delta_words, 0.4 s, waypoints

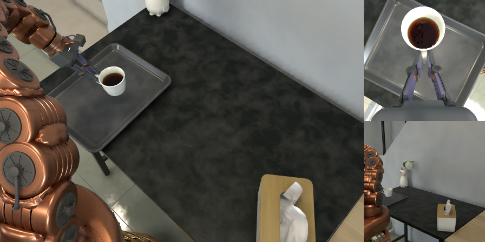R -309 818 684, 57 81 -12, -20 0 -98, 10. Camera 929, -4 85 53, 100 5 0

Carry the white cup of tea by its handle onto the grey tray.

R left 44 down 34 away 10 ccw 2 close 10
